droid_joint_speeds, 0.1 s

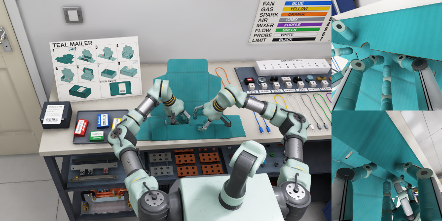R joints 83 29 -76 98 -125 92 113, 557 -41 875, 21 36 -91, -33 90 28, 43, tips 0 -31 146, 24 14 146, -27 16 147. L joints 74 20 -61 72 -124 105 129, 590 32 850, -3 -49 -87, -42 80 -43, 19, tips 0 23 150, 12 -7 147, -13 -7 147. Torso joints 246. Base. Camera -388 264 1977, 68 -10 -73, -10 -99 4

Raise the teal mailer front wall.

[0.00, 0.00, 0.00, 0.02, -0.01, 0.00, 0.01, 0.71, 0.000, 0.000, 0.000, 0.000, -0.004, 0.010, 0.000, 0.000, 0.000, 0.00, 0.01, 0.00, 0.02, 0.00, 0.00, 0.01, 0.86, 0.000, -0.021, -0.009, 0.000, 0.000, 0.000, 0.000, 0.000, 0.000, 0.000, 0.000, 0.000, 0.00]
